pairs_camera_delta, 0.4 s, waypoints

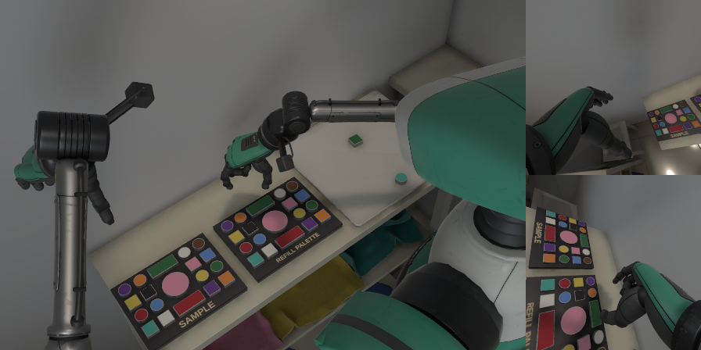R -33 20 1259, 6 63 78, -100 1 7, 39, tips 15 10 124, 15 84 125, 6 43 73, -10 41 64, -21 38 57. L -249 26 820, 7 64 77, 74 48 -47, 96, tips 15 12 123, 21 -106 124, 4 -106 125, -13 -107 122, -28 -104 102. Base. Camera 1096, -7 -64 -77

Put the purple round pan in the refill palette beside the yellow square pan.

R: position x=+39 y=-36 z=-4 rotation rx=-0.3 ry=+0.3 rz=-0.1 grip=+1 thumb thumb_x=+0 thumb_y=+0 thumb_z=+0 index index_x=+0 index_y=+0 index_z=+0 middle middle_x=+0 middle_y=+0 middle_z=+0 ring ring_x=+0 ring_y=+0 ring_z=+2 little little_x=+0 little_y=+0 little_z=+0 | L: position x=+0 y=+0 z=+0 rotation rx=-0.1 ry=+0.1 rz=-0.1 | base forward=+0 left=+0 turn_left=+0.0
